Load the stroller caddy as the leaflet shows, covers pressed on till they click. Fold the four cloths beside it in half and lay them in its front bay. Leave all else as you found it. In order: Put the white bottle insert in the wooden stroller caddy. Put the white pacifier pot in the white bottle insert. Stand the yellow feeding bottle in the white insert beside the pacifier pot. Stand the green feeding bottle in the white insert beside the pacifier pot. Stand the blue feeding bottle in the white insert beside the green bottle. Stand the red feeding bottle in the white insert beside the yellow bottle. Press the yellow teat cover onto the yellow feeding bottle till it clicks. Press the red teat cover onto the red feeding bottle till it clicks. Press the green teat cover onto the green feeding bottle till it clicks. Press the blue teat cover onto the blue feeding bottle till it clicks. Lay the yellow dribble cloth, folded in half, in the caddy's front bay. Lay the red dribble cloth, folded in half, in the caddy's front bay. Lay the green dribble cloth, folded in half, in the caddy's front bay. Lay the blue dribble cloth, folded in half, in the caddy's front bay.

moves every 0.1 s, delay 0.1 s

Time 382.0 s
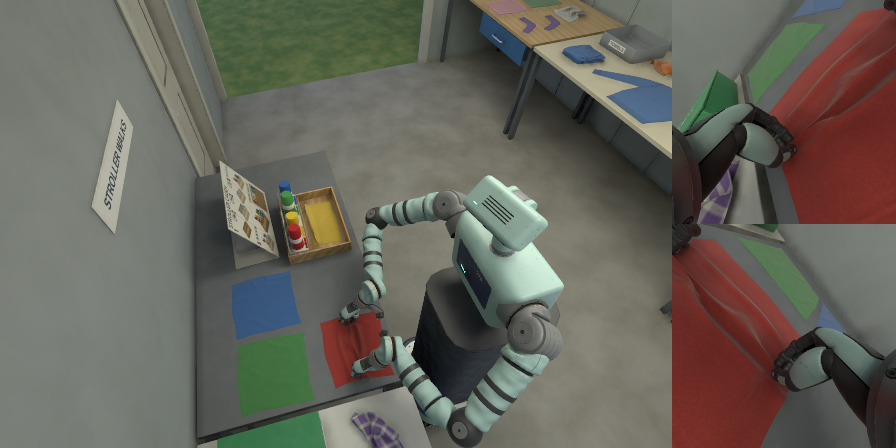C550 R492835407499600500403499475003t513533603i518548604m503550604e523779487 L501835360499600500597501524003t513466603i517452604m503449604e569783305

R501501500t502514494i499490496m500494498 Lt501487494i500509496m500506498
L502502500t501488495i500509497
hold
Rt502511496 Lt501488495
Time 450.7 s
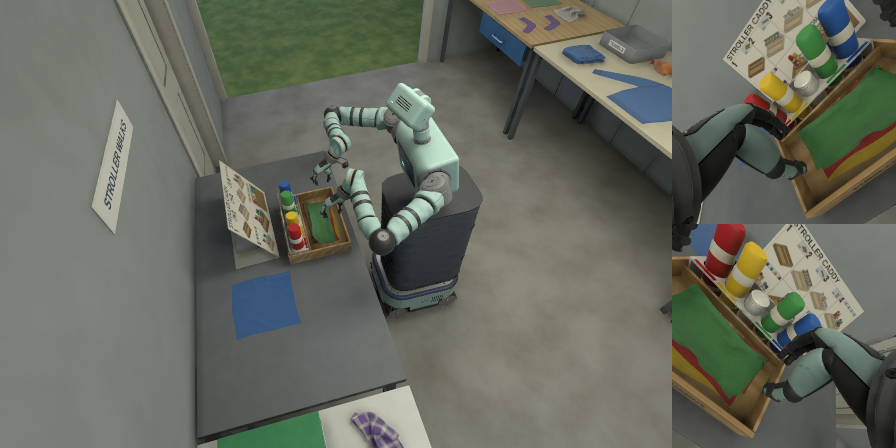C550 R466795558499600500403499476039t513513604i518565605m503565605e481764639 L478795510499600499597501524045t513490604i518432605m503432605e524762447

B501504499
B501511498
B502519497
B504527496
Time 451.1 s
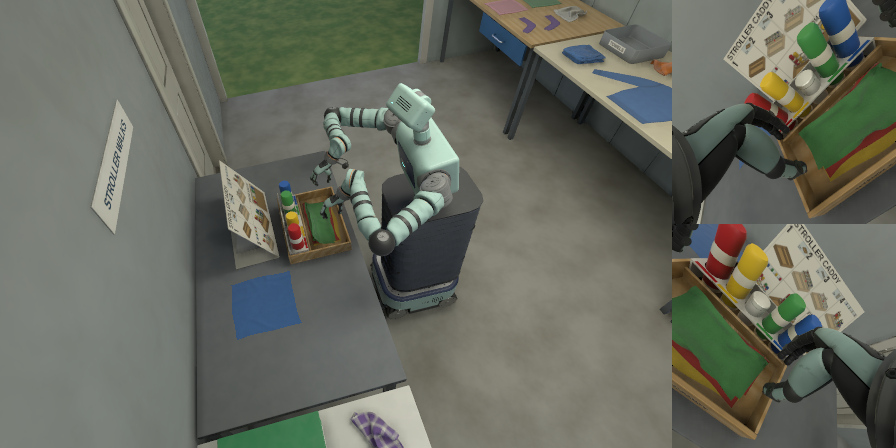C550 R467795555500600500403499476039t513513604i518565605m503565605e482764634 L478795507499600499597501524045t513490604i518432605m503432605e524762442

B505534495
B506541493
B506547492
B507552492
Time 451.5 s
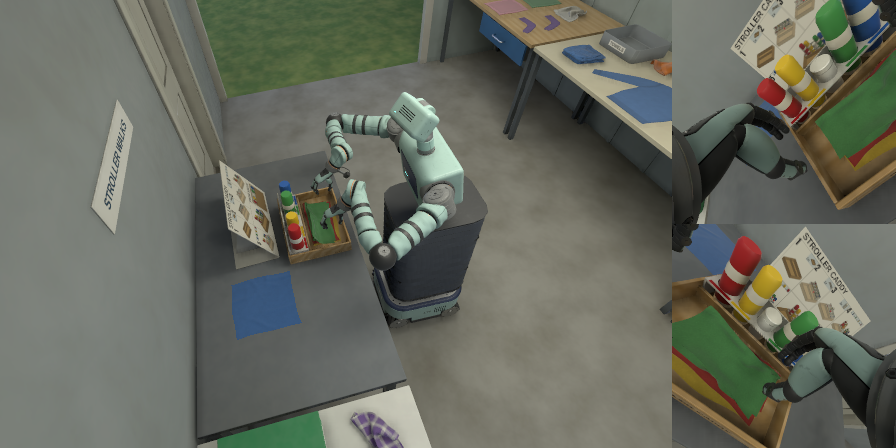C550 R468796540500600500402500478039t513513604i518565605m503565605e485764618 L479795492499600499598501522045t513490604i518432605m503432605e524762425

B508557491
R503497497501500500500 B509562490
B509565490
B509567490
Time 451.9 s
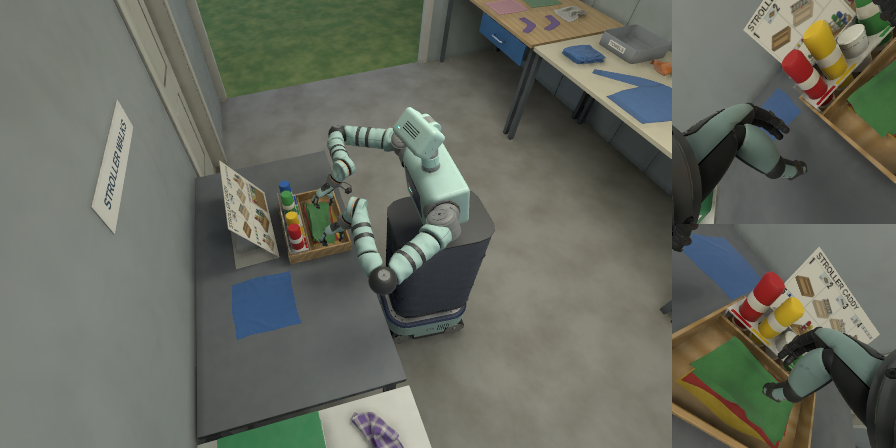C550 R470795515500600500402500481039t513513604i518565605m503565605e488763593 L479795467499600499598501519045t513490604i518432605m503432605e522762400

B509568489
B510568489
B510568489
B509566489
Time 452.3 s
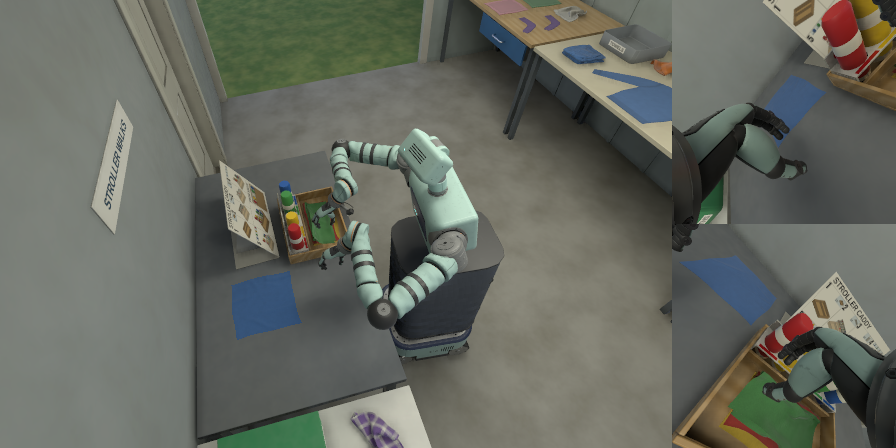C550 R471795489500600500401500485039t513513604i518565605m503565605e492763566 L478795440499600499599501515045t513490604i518432605m503432605e519762371

B509564490
B509560491
B508556491
B507551492
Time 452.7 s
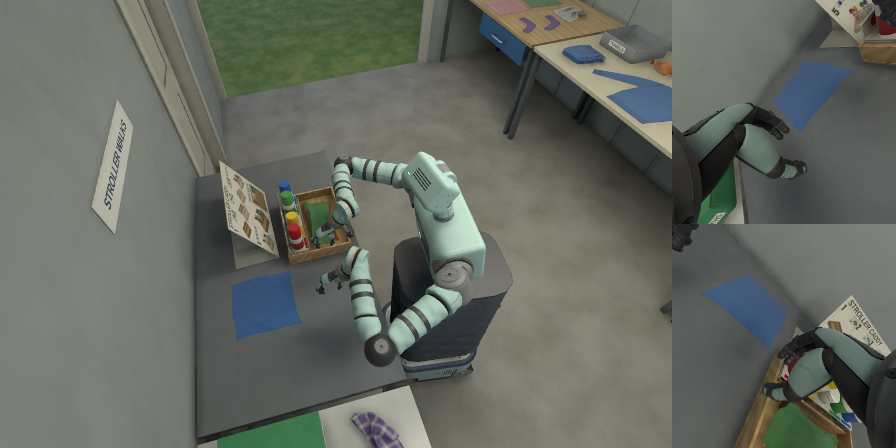C550 R471795464500600501401500488039t513513604i518565605m503565605e494763542 L477795415499600500599501512045t513490604i518432605m503432605e515762346

B506546493
B505539494
B504532495
B503525496
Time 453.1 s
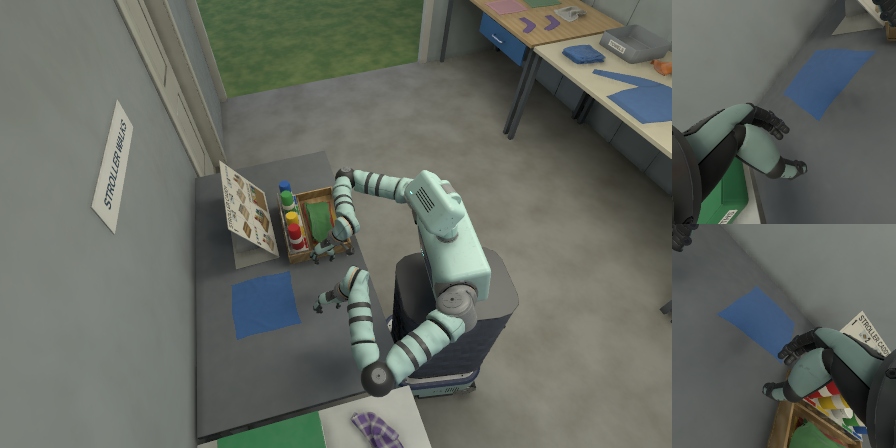C550 R471795448500600501401500489039t513513604i518565605m503565605e496763525 L476795399499600500599501510045t513490604i518432605m503432605e513762330

B503517497
B502509498
hold
hold
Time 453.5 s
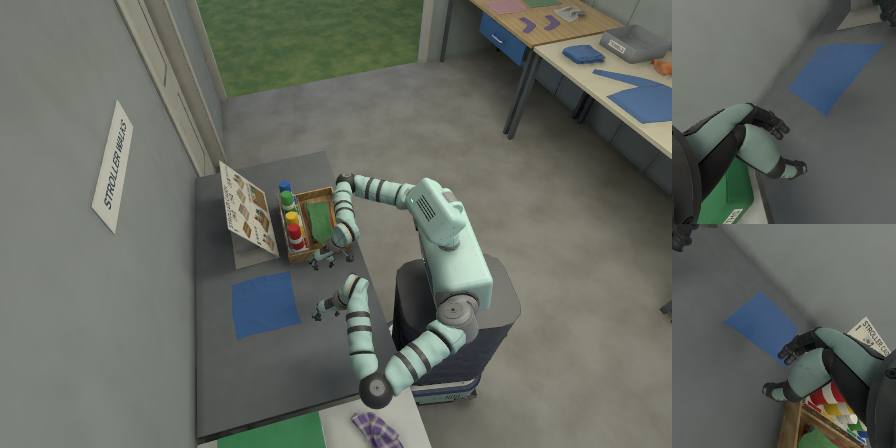C550 R470795444500600501400500490039t513513604i518565605m503565605e496763521 L475795395499600500600501510045t513490604i518432605m503432605e511762325

hold
hold
hold
hold
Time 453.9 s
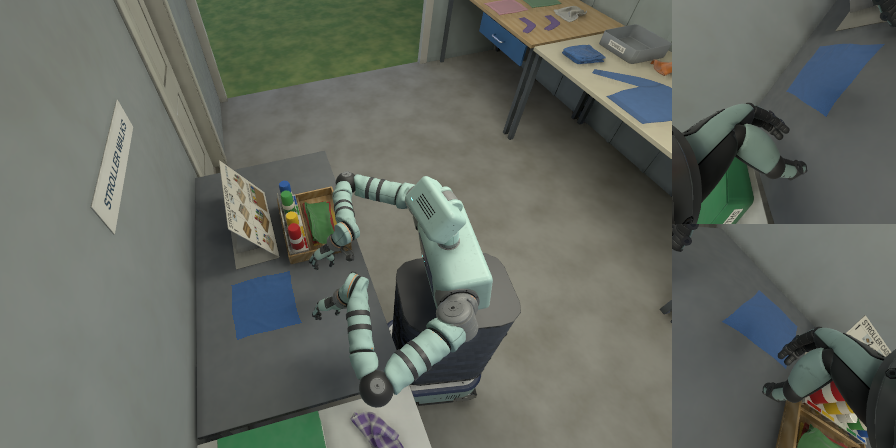C550 R470795445500600500400500490039t513513604i518565605m503565605e496763521 L475795396499600499600501510045t513490604i518432605m503432605e512762325

hold
hold
R485503503500501500500 L487503504
R469507505500502500500 L473507506500499500500
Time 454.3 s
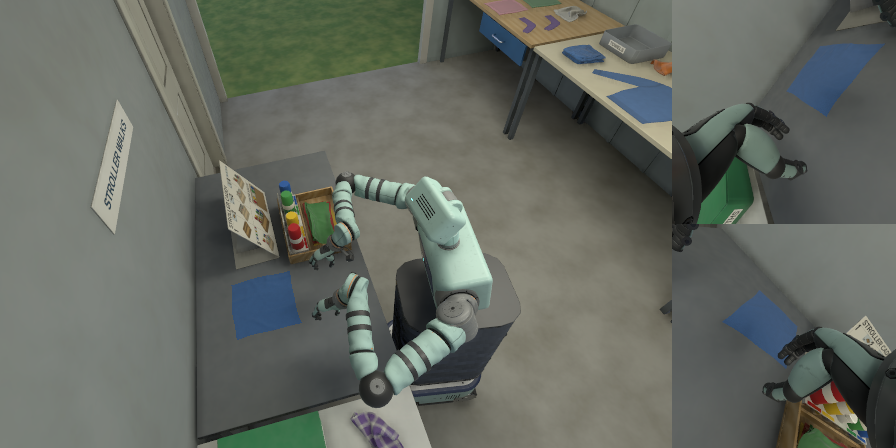C550 R468796445500600500400500491039t513513604i518565605m503565605e496764521 L473796397499600499600501510045t513490604i518432605m503432605e511763326

R462509506500502500500 L468509507
R462509506500502501500 L468510507500499500500
R464508506499502501500 L469509507500499501500
R464508506499502501500 L469508507500499502500
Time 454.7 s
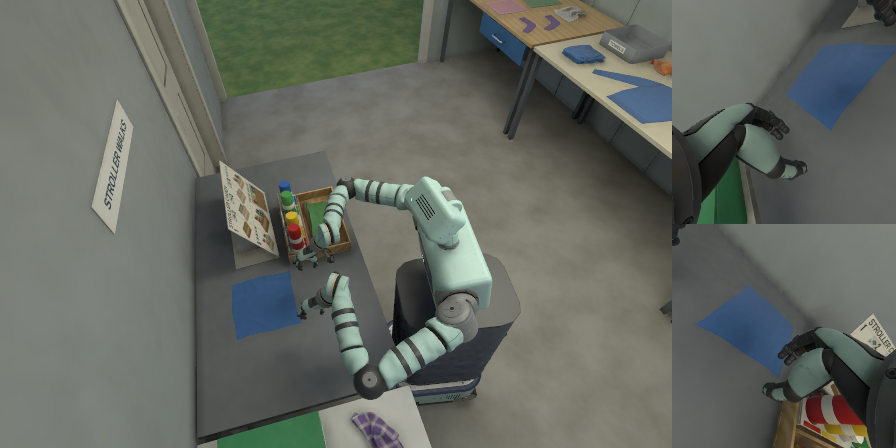C550 R452800448501600501400501493039t513513604i518565605m503565605e496769520 L460800400500600499599500511045t513490604i518432605m503432605e508767332

R464508506500502502500 L469508507500499501500
R463508506500502502500 L469509506500499501500
R463509505499503501500 L468509507501499501500
R464509505 L469509507501499501500
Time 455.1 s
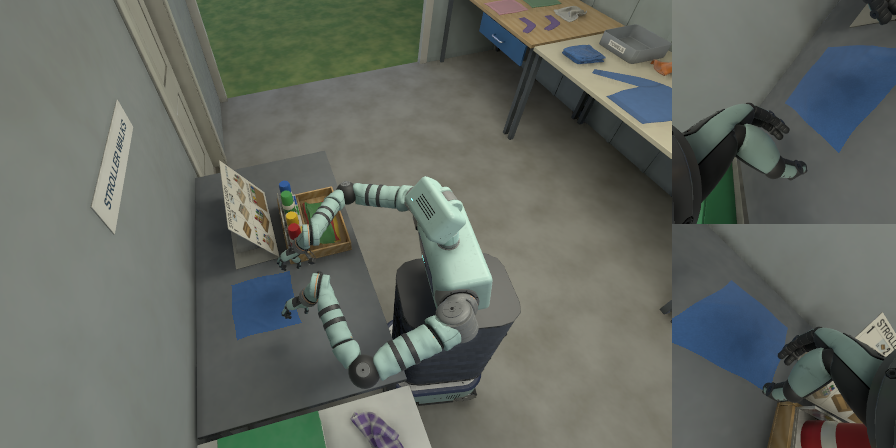C550 R436804451501600500400501497039t513513604i518565605m503565605e495773517 L445805403500600499599500513045t513490604i518432605m503432605e505771340

R468512504500501501500 L472512505
R472515502 L474515503500499502500
R474517501500501502500 L475517502
R474517500 L475517502500499501500
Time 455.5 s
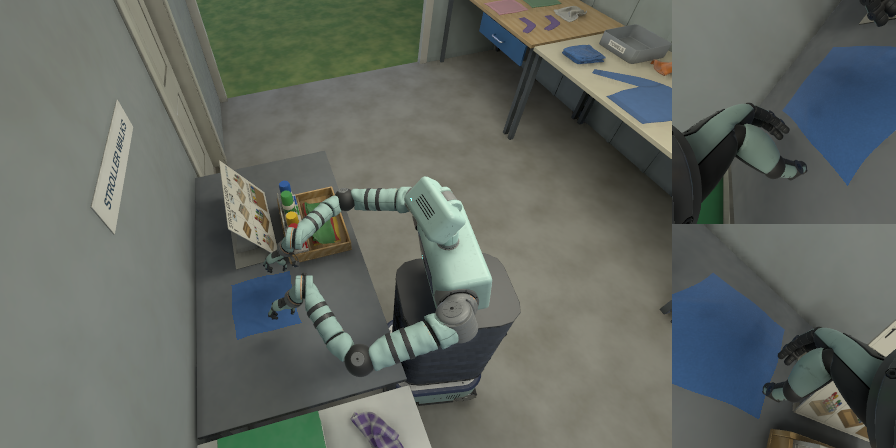C550 R420812453501600500400501499039t513513604i518565605m503565605e493776509 L431812406500600500599500515045t513490604i518432605m503432605e501775351

R474517500 L475518502500498501500
R474517501500501501500 L475518502
R474516501 L476517503500499501500
R476516500 L477516503
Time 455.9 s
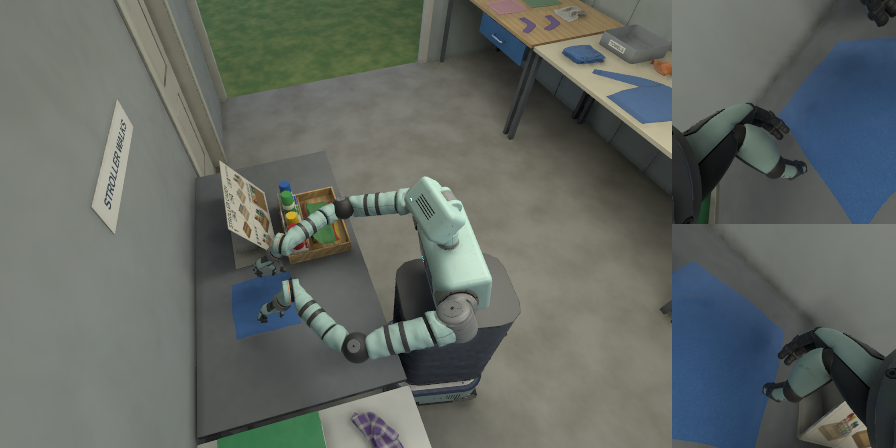C550 R408821453501600500400501500039t513513604i518565605m503565605e491777499 L419821407501600500599499517045t513490604i518432605m503432605e500776362

R483515500 L484515501
R491513500 L493513500
R495512499 L496512500
R496511500 L497511499
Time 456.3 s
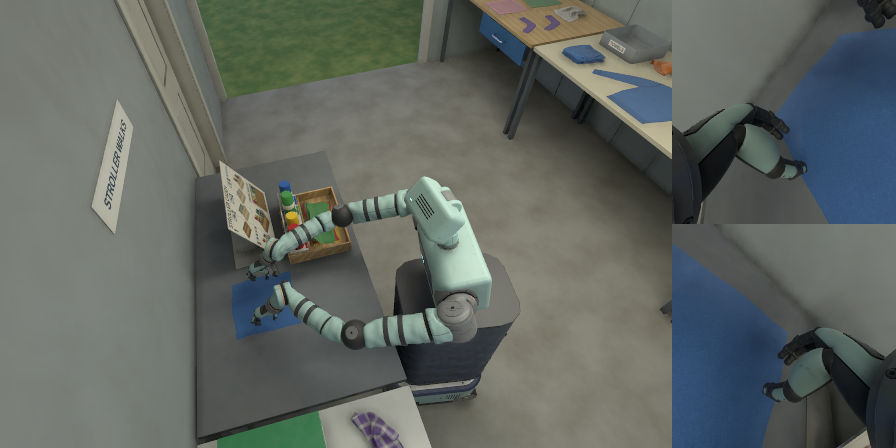C550 R401828453500600500400500500039t513513604i518565605m503565605e490778490 L413828408500600500599500517045t513490604i518432605m503432605e499777371

R499506500 L499506499
hold
L502498500
hold
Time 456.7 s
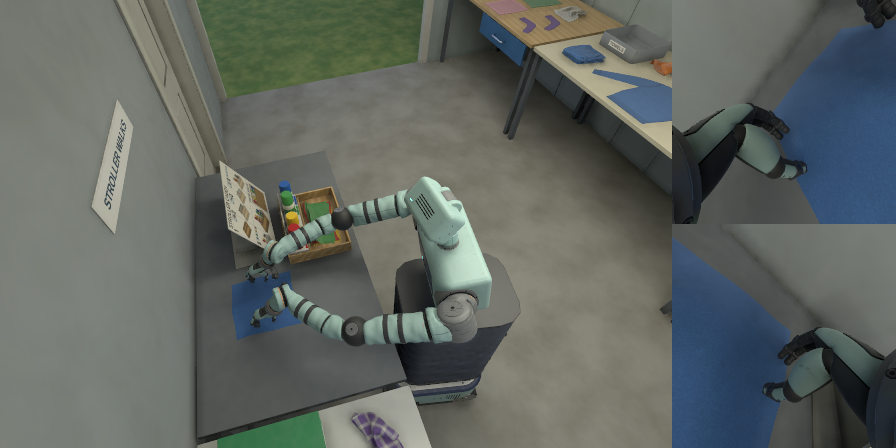C550 R401830453500600500400500500039t513513604i518565605m503565605e490778488 L412830408500600499599500517045t513490604i518432605m503432605e500778373

hold
R502498500
hold
L503498498
L504497497
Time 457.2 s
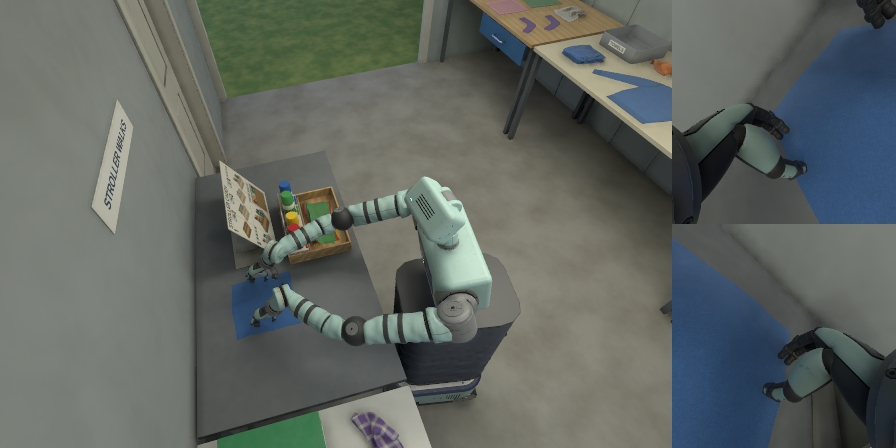C550 R400830453500600500400500500039t513513604i518565605m503565605e490778488 L412830408500600500599500517045t513490604i518432605m503432605e500778373

hold
hold
R503499500 L502499500
R502503499 L502503500
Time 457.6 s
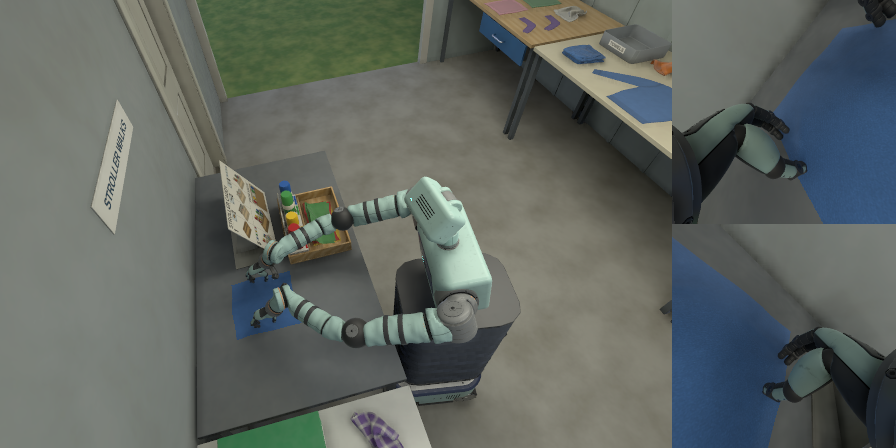C550 R400830453500600500400500500039t513513604i518565605m503565605e490778488 L413830407500600500599500517045t513490604i518432605m503432605e500778371

R502507499 L502507500
R502509499 L502509499
R503509498 L502509499500499501500
R503505499 L502505499
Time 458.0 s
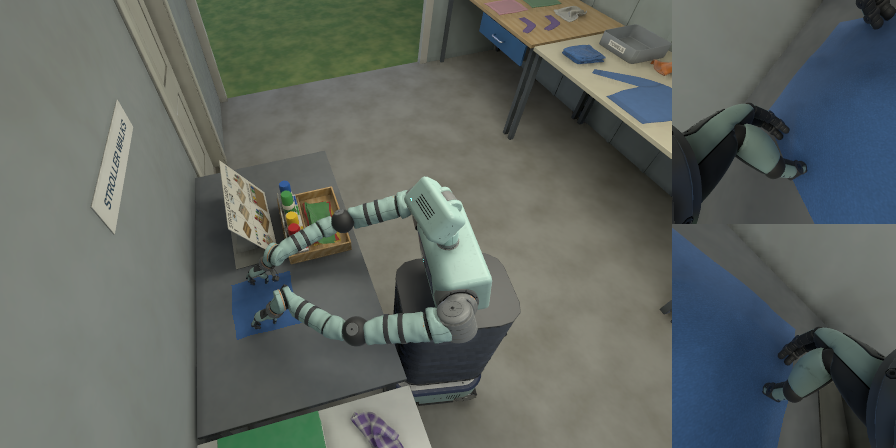C550 R400835453500600500400500500039t513513604i518565605m503565605e491780485 L412834407499600500598501518045t513490604i518432605m503432605e500780373

hold
R503498500501501500500
R503498500
hold
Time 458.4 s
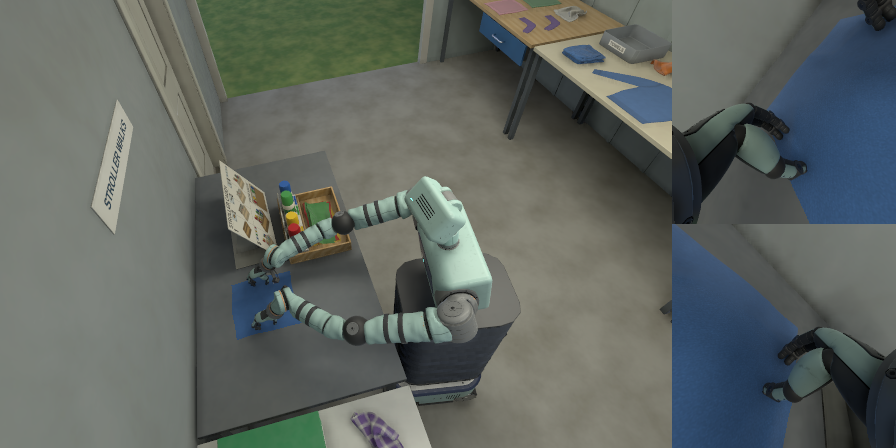C550 R400835453500600500400500501039t513513604i518565605m503565605e491780484 L412835407499600500598501518045t513490604i518432605m503432605e500780374

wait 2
R503497500i500501500
R504497499 Lm500499500
Lt500501500
hold
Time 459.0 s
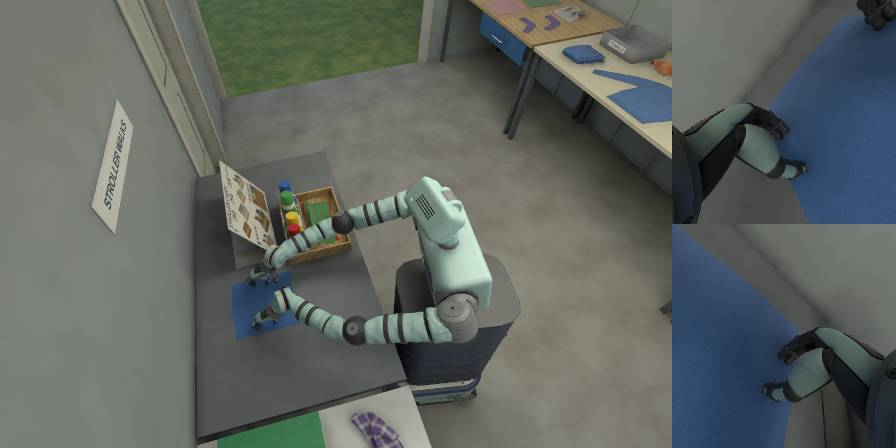C550 R401835452500600501400500501040t513513604i518566605m503565605e491780484 L412835407499600500598501518045t513490604i518432605m503431605e500780374

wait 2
R503499500 L502499500
L502500500
R503499500
R503500500i500499500 L503501500
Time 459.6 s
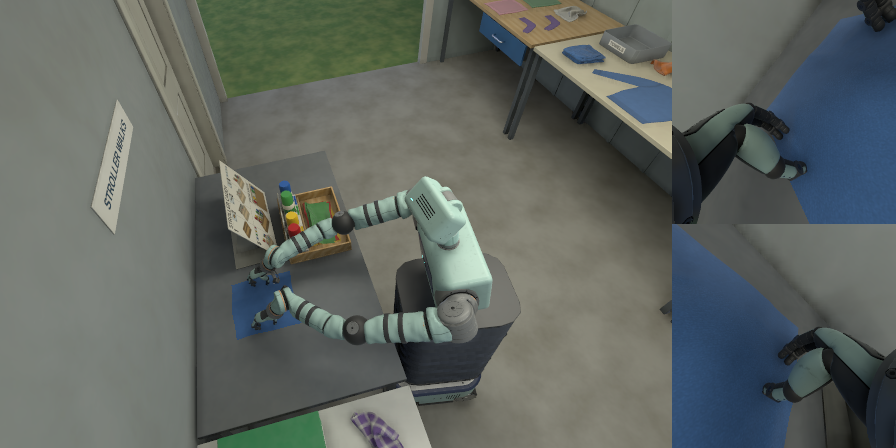C550 R401835452500600501400500501040t513513604i518566605m503565605e491780484 L412835407499600500598501518045t512490604i518432605m503431605e500780374

Ri500499500
Lm501500501
R502501500
Rt500500501
Rt500500501i500499500
Lt500502501
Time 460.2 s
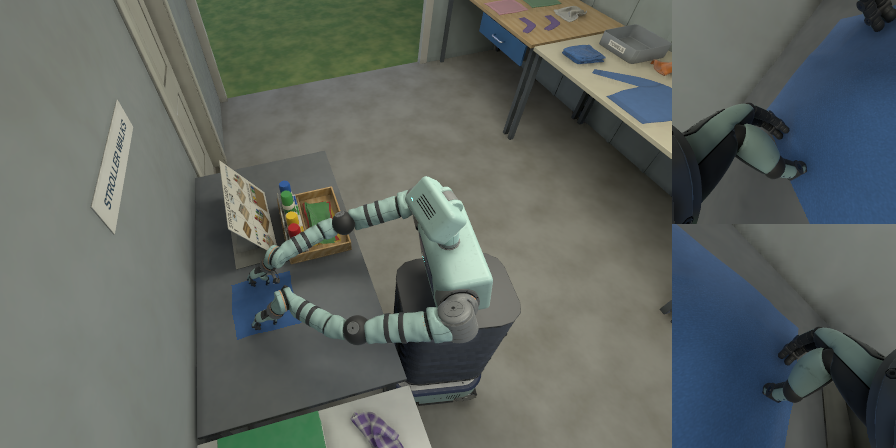C550 R401835452499600500400499501040t512513604i518566605m503565605e491780483 L413835407499600499598501518046t513489604i518431605m504431605e500780374

Ri500499500
Rt501499500
Rt501503500i500496500m500497500 Lt500498500i500503500m500504500
Rt501509500i500491500m500492500 Lt500492500i500509500m500509500
R502500501t501502500i500498500m500499500 Lt500489500i500512500m500513500
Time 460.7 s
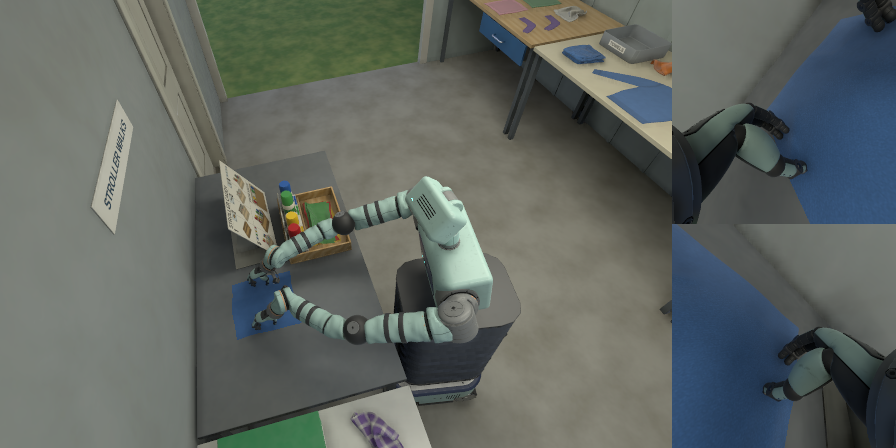C550 R401835452500600500400500501039t512514605i518566605m503565605e491780483 L413834407499600499598501518045t513489605i518432605m504431606e500780374

Rt501511498i500493499m500498500 Li500511500m500502500
Rt502520495i500490497m500496498 Lt500492499i500506500m500498499
Rt502524494i500487497m500493498 Lt500497499i500501500m500500499
R502500500 Lt501489498i500505499m500507499
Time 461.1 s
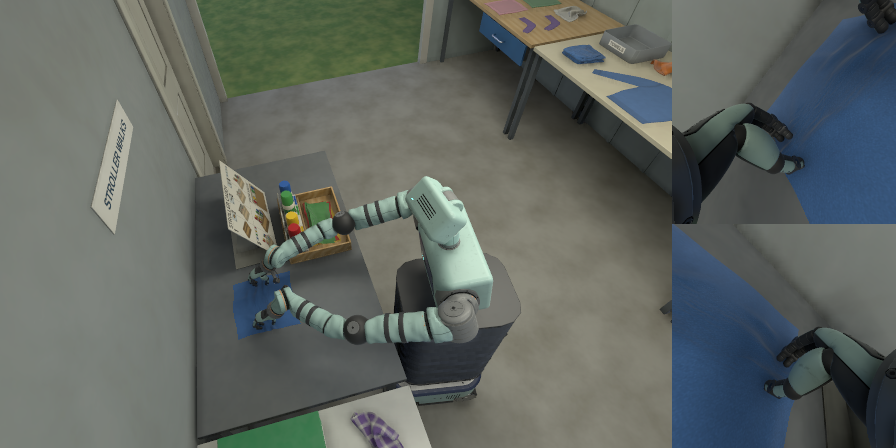C550 R401835452500600500400500501018t514526603i518555604m503559604e491780483 L413834408499600500598501518031t512483605i518445606m503434606e500780374

R502500500t501510497i500493499m500495500 L501501498t502482495i500509497m500510498
Rt500505499i500495499m500496500 Lt503476494i499512496m500510498
Rt500504499m500495500 L501500499t502480494i499510496m500507498
R503500500t500505499i500495499m500495500 L502499500m500505499
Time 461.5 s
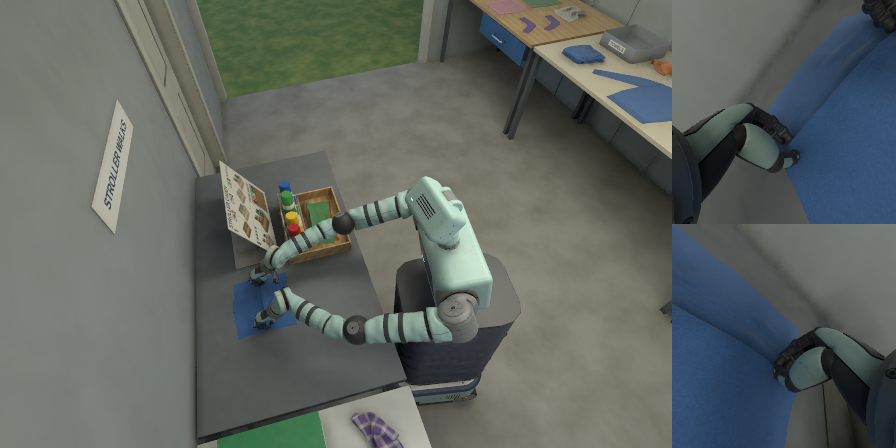C550 R401836452500600501400500501000t514539600i518548603m503554603e491780484 L412835407499600500598501518005t514466601i517454603m504443604e500780374

Rt500503500i500497500 L503499500i500506498m500505499
Rt500499501i500498500m500497500 L503499499t501492497m500504500
Rt499497502i500500501m500498501 L502500499t501494498i500506499
Rt499495502 Lt500497500i500504500m500501501
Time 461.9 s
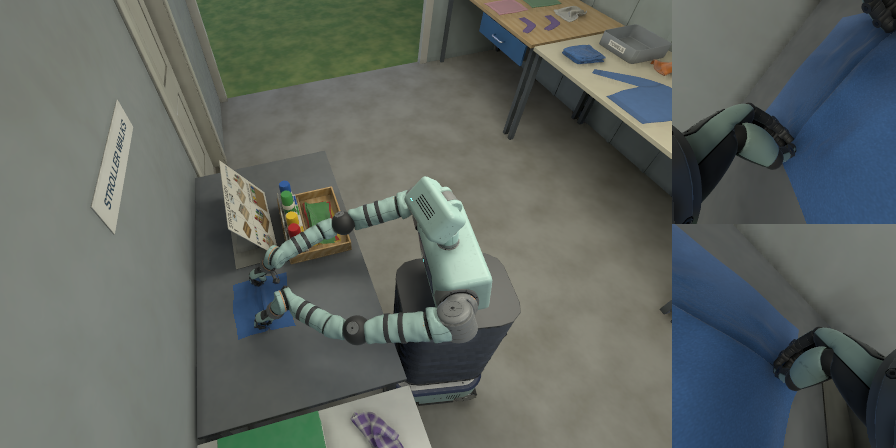C550 R401836452499600501400499501000t514539601i518548603m503550603e491780484 L412835407499600500598501518001t514465601i517454603m503449603e500780374

Rt499495502i500501501m500500501 L503501500t500500501i500502500m500500501
Lt499501501i500501500
Rt500496502 Lt499502501i500501500
Ri500502500 Lt499503501i500500501m500499501
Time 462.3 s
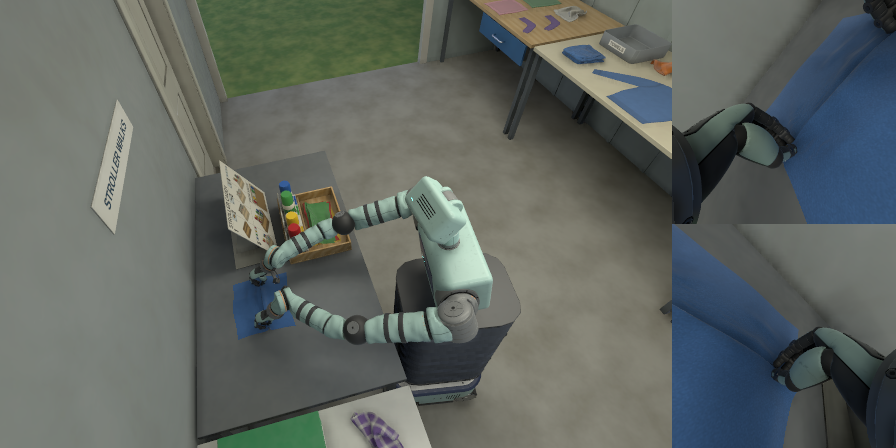C550 R401835452499600501400499501003t513534603i518548604m503550604e491780484 L412835407499600500598502518002t513467603i517454604m503449604e500780374

Rt500497501i500502501 L502501500t500504501
hold
Lt500503501
Li500499501
R503501500t500497501 L503501499
hold
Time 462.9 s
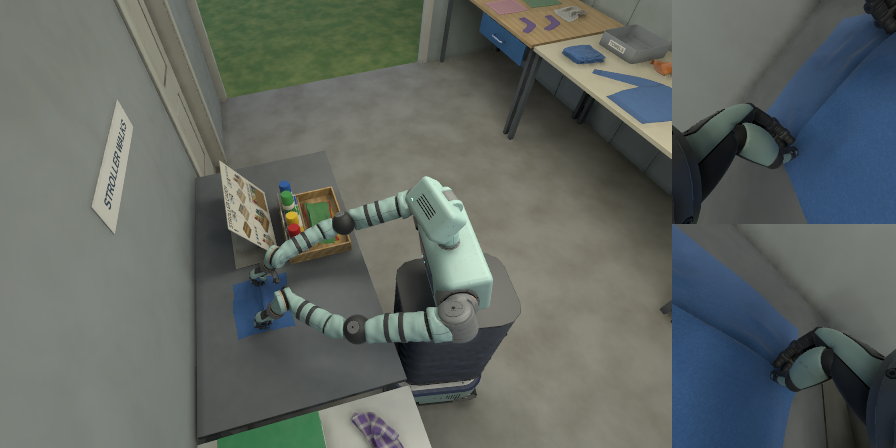C550 R401835452499600501400499501004t513533603i518548605m503550605e491780484 L412835407499600500598501518005t513469604i517454605m503448605e500780374

hold
hold
R501496500499499499500 L501497499501501498500
R500493500 L500494499501501497500
R501493500 Lt500504501i500494500
